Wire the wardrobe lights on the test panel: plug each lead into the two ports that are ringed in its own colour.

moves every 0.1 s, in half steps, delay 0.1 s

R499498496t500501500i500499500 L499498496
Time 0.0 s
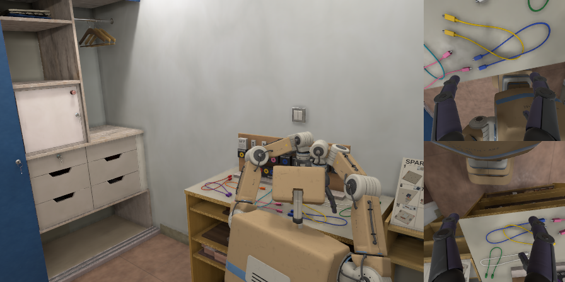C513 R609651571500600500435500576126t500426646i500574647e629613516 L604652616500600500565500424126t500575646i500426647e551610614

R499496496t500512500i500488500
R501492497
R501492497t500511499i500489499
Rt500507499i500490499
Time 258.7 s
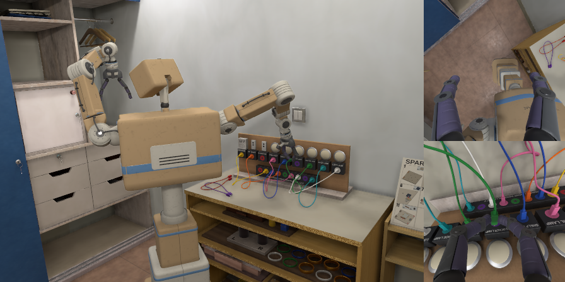C513 R606639698524593527437495577008t500488645i500512646e581542635 L378541674496599515595500532126t500575646i500426647e361507618

B509505500
hold
hold
hold
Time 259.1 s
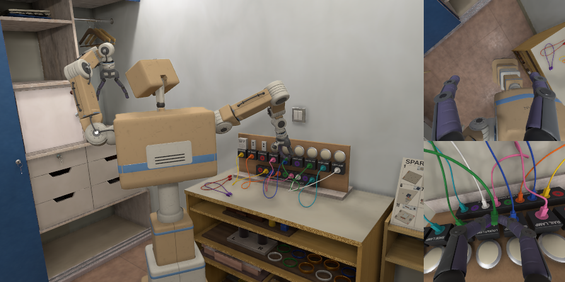C513 R603639700524593527437494577008t500488645i500512646e579542637 L375541677496599515595500532126t500575646i500426647e359507620

hold
hold
hold
hold
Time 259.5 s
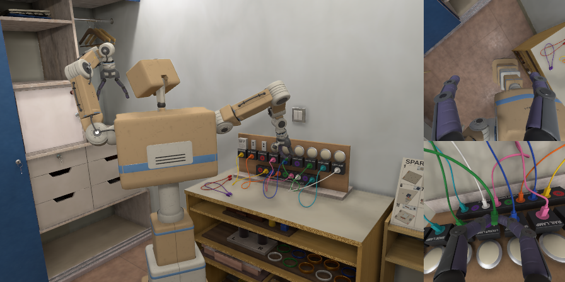C513 R603639700524593527437494577008t500488645i500512646e579542637 L375541676496599515595500532126t500575646i500426647e359507620

hold
R503514503498484494500
R506536509496470491500
R501566508496468491500
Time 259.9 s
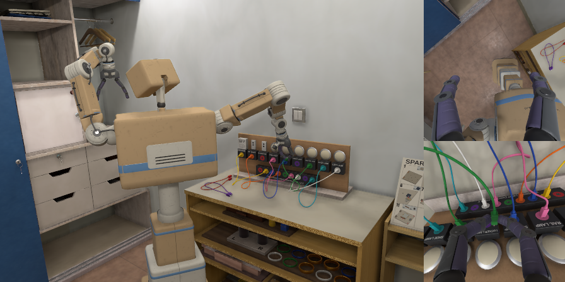C513 R604642701525593527431497572008t500488645i500512646e580544639 L375541676496599515595500532126t500575646i500426647e359507620

R496588506497474493500t500514494i500482492
R480590514502490499500t500516492i500478489
R467578524505506507500t500519491i500474486
R465556525506508509500t500521489i500470483
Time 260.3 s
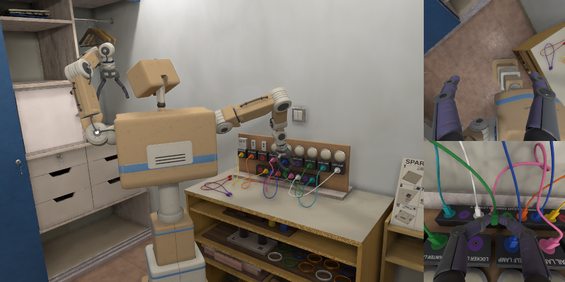C513 R600662705522593530423498563007t500488645i500512646e583555647 L375541676496599515595500532126t500575646i500426647e359507620

R474534521507500506500t500516493i500478489
R482516514506496504500t500512495i500483493
R490506506503496501500
R493504503502496499500
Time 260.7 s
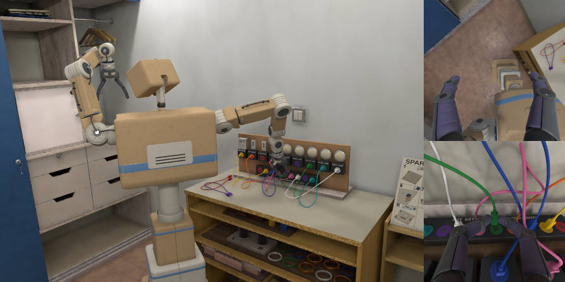C513 R597668709519592533422493563008t500488646i500512646e584559650 L375541676496599515595500532126t500575646i500426647e359507620

hold
R498498501500498500500
Rt500515493i500479490
Rt500513494i500483492
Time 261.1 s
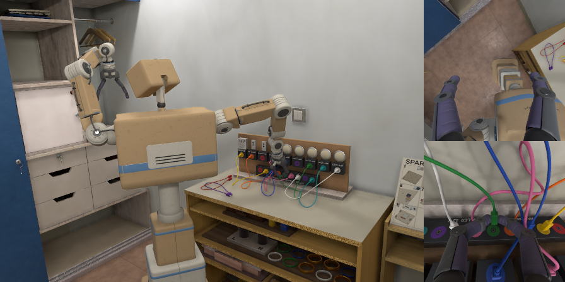C513 R596668710518592534421493561008t500488646i500512646e584559651 L375541676496599515595500532126t500575646i500426647e359507620

R499498496
hold
hold
R506496509498502501500
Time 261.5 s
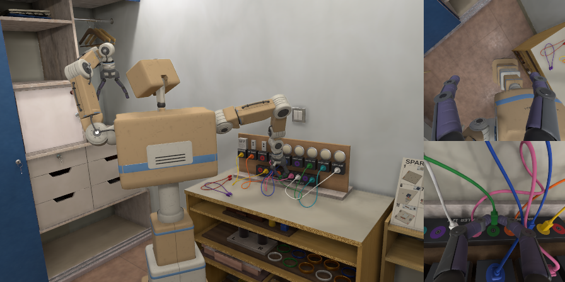C513 R596668709518592534421493561008t500488646i500512646e584559651 L375541676496599515595500532126t500575646i500426647e359507620

R513496516497504503500
R513498516
R511498511498502501500
R507496508
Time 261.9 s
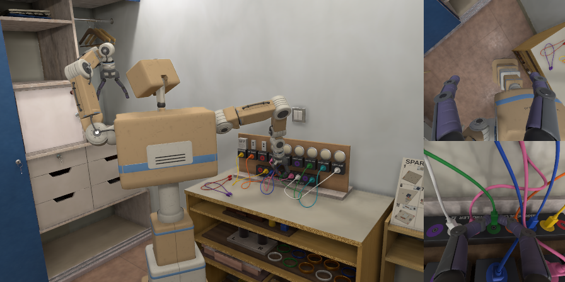C513 R599668713517593532422493562008t500488646i500512646e584561653 L375541677496599515595500532126t500575646i500426647e359507620

R506496509t500514494i500481491
R506496509t500513494i500483492
R505498507
R504498505
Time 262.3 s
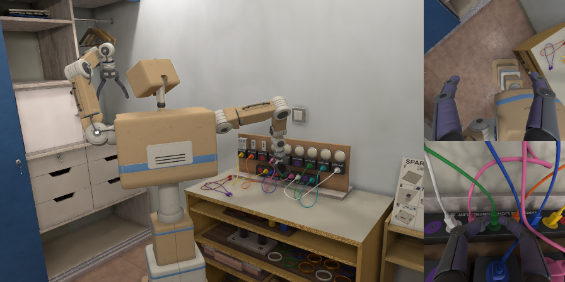C513 R600668715517593532422493562008t500488646i500512646e584562654 L375541676496599515595500532126t500575646i500426647e359507620

R504498505t500515493i500479490
R507498506t500518491i500475487
R507498508t500521490i500472485
R509498512t500523488i500469482
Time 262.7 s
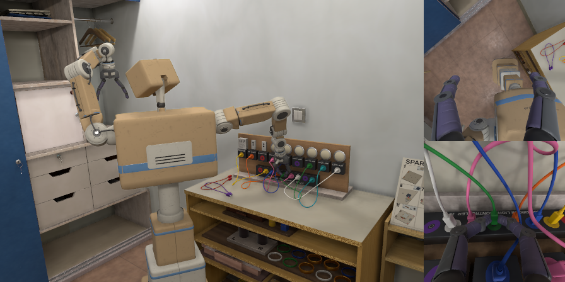C513 R601669715517593532422493562007t500488645i500512646e584563655 L375541676496599515595500532126t500575646i500426647e359507620

R512498515t500525486i500466479
Rt500526485i500464477 L499498498
hold
hold
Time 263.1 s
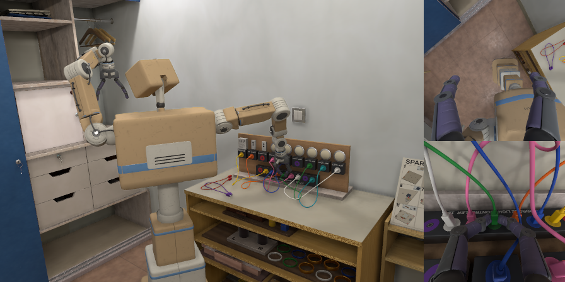C513 R601669716517594531422493562006t500489645i500512645e584563656 L375541676496599515595499532126t500575646i500426647e359507620

R509498512
R510500513
R510500513
hold
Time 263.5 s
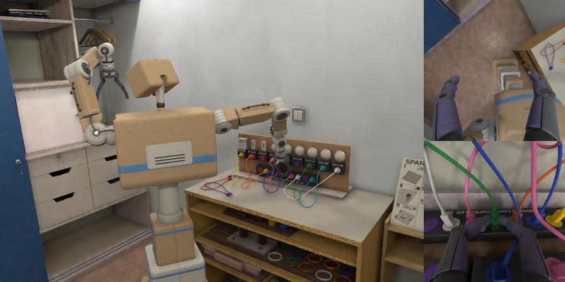C513 R602669716516594531422493562006t500489645i500511645e584564656 L375541676496599515595499532126t500575646i500426647e359507620

hold
hold
R504498505t500523488i500468481
R500498500t500511494i500482491
R500498500t500496499i500501499
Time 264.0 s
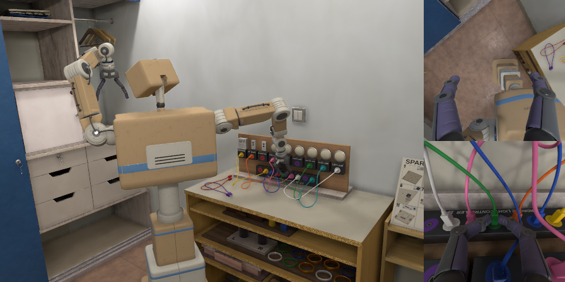C513 R602669716517593532422493562007t500488645i500512645e584563656 L375541676496599515595500532126t500575646i500426647e359507620

R499498498t500491501i500508501
R499498496t500491501i500510502
R496494489i500510502
R490476474t500498500i500508501
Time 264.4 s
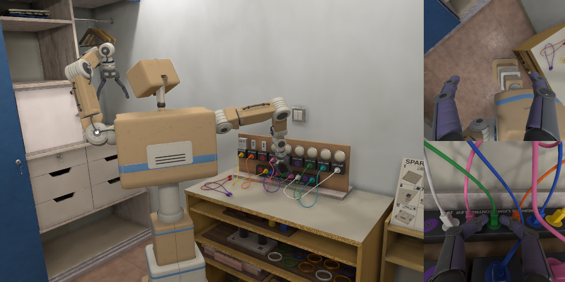C513 R601669716517593532422493562024t500479646i500519646e584562655 L375541677495599515595500532126t500575646i500426647e359507620

R489456455i500506501
R503434436500498500500t500501500i500501500
R516420427500494500500
R506402446503476501500i500498500
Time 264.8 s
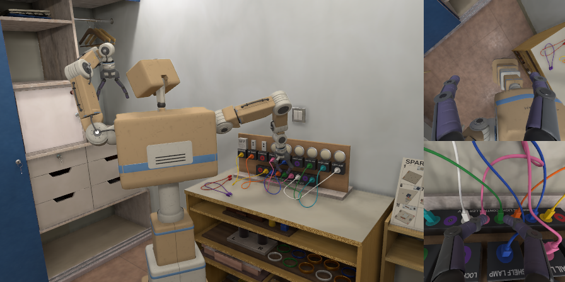C513 R602657704517593533421493561028t500479646i500524647e582551643 L375541676496599515595500532126t500575646i500426647e359507620

R480392471505456502500i500497500e472434429
R434420485505438507500e475454443
R399460489503426507500i500498500
R389490492505420507500
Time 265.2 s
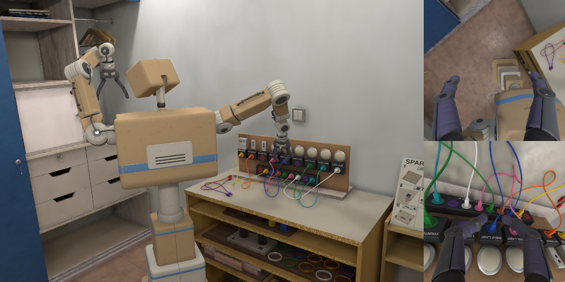C513 R589641700499592539404489524025t500479646i500521647e577540631 L375541676496599515595500532126t500575646i500426647e359507620

R394508493504416505500
R403520493503412503500
R412526494503412503500
R418530494504412500500
